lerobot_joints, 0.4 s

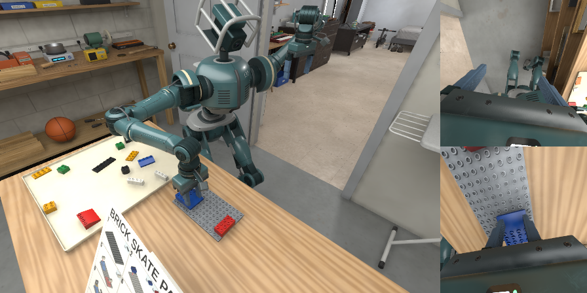R joints 91 70 -90 100 -90 90 15, 445 -385 37, 0 -1 -100, 25 -97 1, 38. L joints -18 135 62 111 -37 100 -122, 295 192 321, 0 0 -100, 0 -100 0, 110. Torso joints 267. Base. Camera 913 -559 626, -68 41 -60, 52 85 0
{"right_j1.pos": 90.5, "right_j2.pos": 70.2, "right_j3.pos": -90.2, "right_j4.pos": 99.6, "right_j5.pos": -90.1, "right_j6.pos": 90.5, "right_j7.pos": 15.0, "right_grip.pos": 35, "left_j1.pos": -18.5, "left_j2.pos": 135.3, "left_j3.pos": 62.4, "left_j4.pos": 110.8, "left_j5.pos": -36.8, "left_j6.pos": 100.2, "left_j7.pos": -121.5, "left_grip.pos": 100, "t1.pos": 267.2, "forward.pos": 0.0, "left.pos": 0.0, "turn_left.pos": 0.0}

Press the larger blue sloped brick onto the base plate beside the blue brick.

{"right_j1.pos": 88.7, "right_j2.pos": 69.9, "right_j3.pos": -90.9, "right_j4.pos": 99.0, "right_j5.pos": -90.8, "right_j6.pos": 88.3, "right_j7.pos": 14.6, "right_grip.pos": 35, "left_j1.pos": -18.7, "left_j2.pos": 135.7, "left_j3.pos": 62.4, "left_j4.pos": 110.4, "left_j5.pos": -36.8, "left_j6.pos": 100.2, "left_j7.pos": -121.6, "left_grip.pos": 100, "t1.pos": 266.6, "forward.pos": 0.0, "left.pos": 0.1, "turn_left.pos": 0.0}
